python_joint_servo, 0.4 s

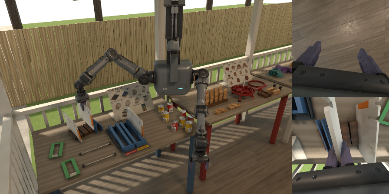R joints -5 134 -38 85 -48 47 -129, 299 -724 1042, 1 -1 -100, 63 -78 1, 10. L joints 51 -8 -7 40 -1 -92 11, 675 126 775, 0 0 -100, 0 100 0, 94. Torso joints 350. Base. Camera 1784 -166 1872, -89 -4 -44, -2 100 -4
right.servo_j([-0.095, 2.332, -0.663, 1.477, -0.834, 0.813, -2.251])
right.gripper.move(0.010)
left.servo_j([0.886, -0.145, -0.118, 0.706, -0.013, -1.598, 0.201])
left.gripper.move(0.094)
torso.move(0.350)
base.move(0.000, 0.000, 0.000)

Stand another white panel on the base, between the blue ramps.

right.servo_j([0.155, 2.356, -0.482, 1.793, -1.088, 0.685, -2.056])
right.gripper.move(0.000)
left.servo_j([0.887, -0.145, -0.118, 0.702, -0.012, -1.595, 0.201])
